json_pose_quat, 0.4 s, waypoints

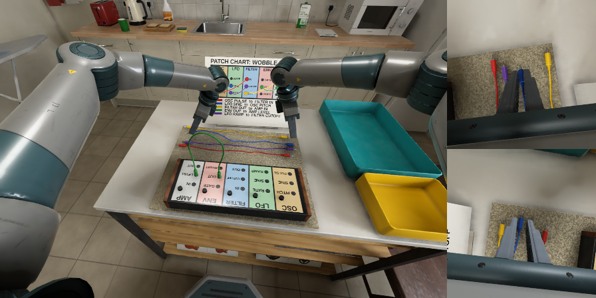R 691 -222 82, -1 -36 -93, -100 2 0, 17. L 700 197 55, 1 43 -90, 100 -2 0, 10. Base. Head 6 47. Camera 136 7 565, 67 7 -74, 10 -100 0
{"right": {"position": [0.691, -0.222, 0.082], "rotation": [0.130, 0.689, -0.702, 0.126], "gripper": 0.017}, "left": {"position": [0.700, 0.197, 0.055], "rotation": [0.154, -0.697, -0.683, -0.158], "gripper": 0.010}, "base": [0.000, 0.000, 0.000], "head": [0.097, 0.824]}

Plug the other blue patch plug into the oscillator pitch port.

{"right": {"position": [0.692, -0.217, 0.060], "rotation": [0.246, 0.656, -0.671, 0.243]}, "left": {"position": [0.700, 0.194, 0.070], "rotation": [0.032, -0.714, -0.699, -0.031], "gripper": 0.000}}
